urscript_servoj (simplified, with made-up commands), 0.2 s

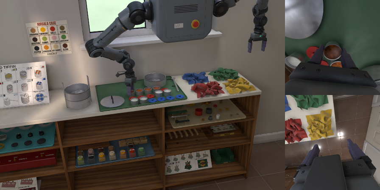R joints 14 123 -70 114 -31 12 96, 167 -627 1125, 0 0 -100, 0 -100 0, 94. L joints 22 53 -67 103 -58 -42 1, 285 270 874, 0 0 -100, 88 -48 0, 55. Torso joints 639. Base. Camera -1623 566 1822, 87 -17 -45, -22 -98 -4
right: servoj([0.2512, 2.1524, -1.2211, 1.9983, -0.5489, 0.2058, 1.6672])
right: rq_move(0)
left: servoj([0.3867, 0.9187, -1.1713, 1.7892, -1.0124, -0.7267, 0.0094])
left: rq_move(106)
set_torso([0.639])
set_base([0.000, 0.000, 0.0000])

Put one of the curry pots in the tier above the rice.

left: servoj([0.3913, 0.9327, -1.1622, 1.8187, -1.0425, -0.7278, 0.0379])
left: rq_move(134)
